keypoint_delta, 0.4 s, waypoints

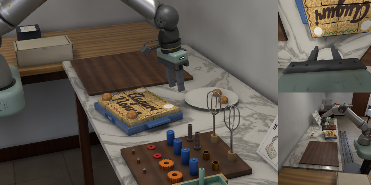R 95 547 1359, 12 99 2, -48 4 88, 43. Base. Camera 1441, -2 38 92, 100 5 0

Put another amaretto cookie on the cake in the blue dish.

R613517602496498488553493504 B500500500
